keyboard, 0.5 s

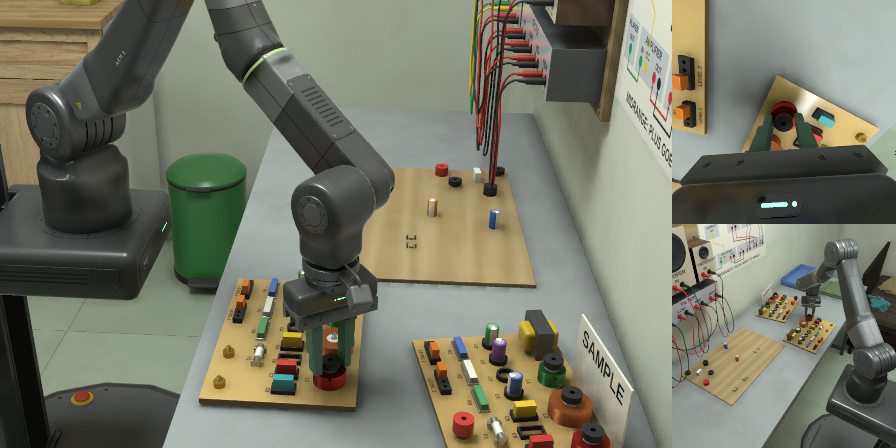R -1 689 955, 0 100 0, -88 0 -47, 31. Base. Camera 735, 0 46 89, 100 -1 0

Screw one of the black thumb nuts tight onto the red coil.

> q64
